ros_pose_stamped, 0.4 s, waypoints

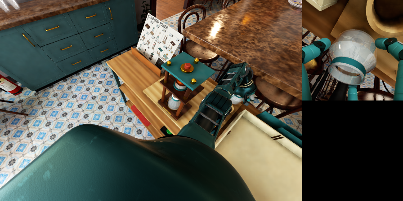R 724 -144 80, 30 -14 -94, 10 99 -11, 89, tips 0 -53 153, 46 27 153, -46 26 152. Base. Head 38 59. Camera 84 42 670, 41 32 -85, 62 -79 0
pose: {position: {x: 0.7237, y: -0.1442, z: 0.0804}, orientation: {x: 0.039, y: 0.985, z: -0.064, w: 0.157}}
gripper: {position: 0.0893}
thumb: {thumb_x: 0.0000, thumb_y: -0.0528, thumb_z: 0.1528}
index: {index_x: 0.0462, index_y: 0.0267, index_z: 0.1526}
middle: {middle_x: -0.0456, middle_y: 0.0263, middle_z: 0.1525}
base: {forward: 0.0000, left: 0.0000, turn_left: 0.000}
head: {pan: 0.665, tilt: 1.024}

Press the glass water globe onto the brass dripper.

pose: {position: {x: 0.7238, y: -0.1442, z: 0.0773}, orientation: {x: 0.038, y: 0.985, z: -0.064, w: 0.158}}
gripper: {position: 0.0867}
thumb: {thumb_x: 0.0000, thumb_y: -0.0498, thumb_z: 0.1528}
index: {index_x: 0.0448, index_y: 0.0260, index_z: 0.1527}
middle: {middle_x: -0.0436, middle_y: 0.0254, middle_z: 0.1525}
